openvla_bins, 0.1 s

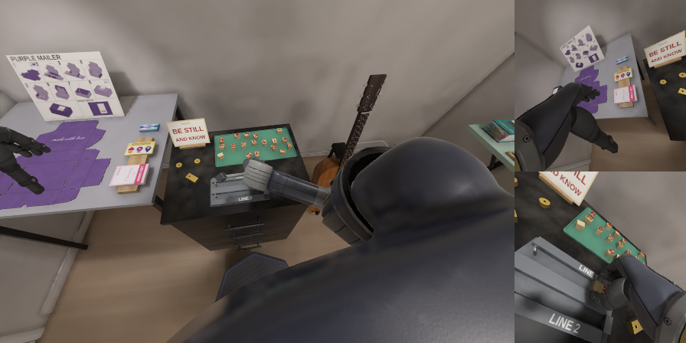R -28 28 684, 0 54 84, -13 -83 54, 10, tips 15 29 124, 15 64 126, 6 44 67, -10 42 59, -22 41 54. L -471 -9 369, 0 54 84, 51 72 -47, 96, tips 15 12 123, 21 -106 124, 4 -106 125, -13 -107 122, -28 -104 102. Base. Head -31 57. Camera 1447, 0 -54 -84

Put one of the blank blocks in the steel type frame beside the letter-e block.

128 128 128 128 128 128 0 128 126 129 127 130 129 128 128 128 128 128 128 128 128 128 128 128 128 128 128 128 255 128 128 128 128 128 128 128 128 128 128 128 128 128 128 128 128 128 128 128 128
